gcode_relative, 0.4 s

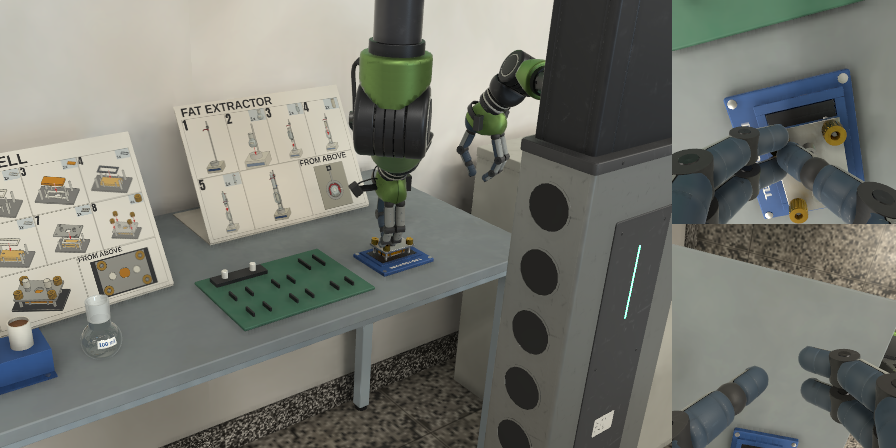R 389 -289 142, 0 0 -100, -95 -32 0, 20, tips 0 -19 146, 12 18 146, -12 18 146. L 365 -16 57, -1 1 -100, 95 -32 -1, 0, tips 0 4 143, 12 -6 146, -12 -4 146. Base. Camera -678 854 681, 75 -53 -40, -57 -82 2

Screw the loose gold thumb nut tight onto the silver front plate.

T1 G91 G1 X0.0 Y0.0 Z0.0 A0.0 B0.0 C0.0 S20.5
T2 G91 G1 X1.0 Y-0.5 Z0.1 A0.1 B-0.1 C-3.7 S0.2
